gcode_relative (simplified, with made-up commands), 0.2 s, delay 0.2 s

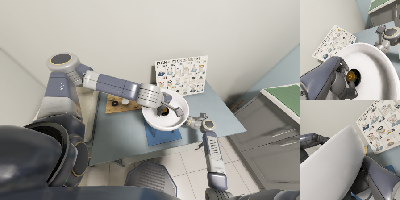R 403 6 138, -42 90 -14, 91 42 0, 15, tips 15 27 124, 15 67 125, 7 46 63, -10 43 56, -22 42 51. L 403 12 214, 0 0 -100, -92 38 0, 23, tips 17 -21 106, 16 -73 108, 6 -44 74, -10 -40 66, -21 -40 59. Base. Head 13 52. Camera 107 17 659, 60 14 -79, 23 -97 0

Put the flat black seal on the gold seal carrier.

T1 G91 G1 X0.0 Y0.0 Z0.0 A0.0 B0.0 C0.0 S0.4
T2 G91 G1 X-0.3 Y0.4 Z22.4
